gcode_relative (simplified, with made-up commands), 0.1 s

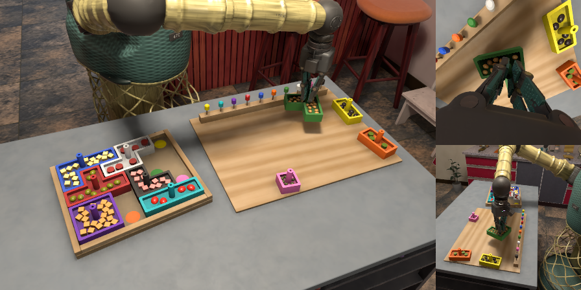R 719 66 121, 2 1 -100, 97 22 2, 10. Base. Camera 1128 -777 748, -49 53 -69, 73 69 2

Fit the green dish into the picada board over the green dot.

G91 G1 X-8.0 Y-22.8 Z1.9 A0.0 B0.1 C-8.5 S6.0
